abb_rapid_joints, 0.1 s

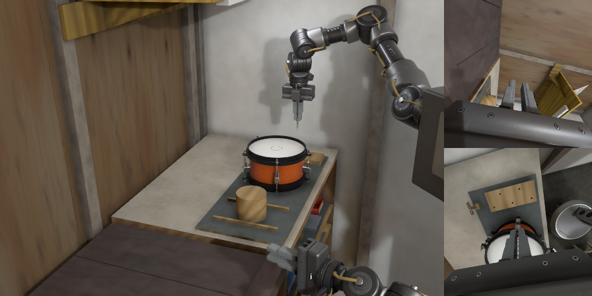R joints 30 124 -55 94 -68 27 29, 172 -742 211, -1 -1 -100, -72 69 0, 4. L joints 45 24 -53 100 -17 -9 142, 618 -35 189, 51 -86 -2, 1 -1 100, 14. Torso joints 690. Camera 1016 764 821, -31 -87 -39, -94 35 -3
T_ROB_R: MoveAbsJ [29.8,124.2,-54.6,94.3,-68.2,27.1,29.4], vmax, fine, tool0;
T_ROB_R: g_MoveTo 4.3;
T_ROB_L: MoveAbsJ [44.9,23.7,-53.3,99.7,-16.6,-8.8,142.4], vmax, fine, tool0;
T_ROB_L: g_MoveTo 13.6;
Set_torso [690.1];

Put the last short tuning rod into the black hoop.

T_ROB_R: MoveAbsJ [28.8,122.9,-53.2,95.9,-67.2,26.3,35.0], vmax, fine, tool0;
T_ROB_R: g_MoveTo 0.3;
T_ROB_L: MoveAbsJ [45.0,23.8,-53.2,100.0,-16.7,-9.0,142.5], vmax, fine, tool0;
